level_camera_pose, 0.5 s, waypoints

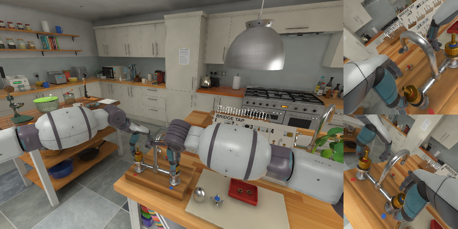R 12 472 557, 0 100 1, 11 -1 99, 66, tips 21 15 153, 30 101 155, 6 101 154. L -159 476 686, 0 100 -1, -67 0 -74, 71, tips 18 -10 153, 29 -101 155, 6 -101 155. Base. Head 23 22. Camera 619, 0 38 93, 100 0 0
R503618389500600501511499599066t500500500i500500500m500500500 L460619421500600499433500426071t500500500i500500500m500500500 B500500500 E500500

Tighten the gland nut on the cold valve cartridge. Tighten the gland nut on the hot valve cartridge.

R502618396500600500511500599066 L471619420500600500433500426060t506490501 E499500
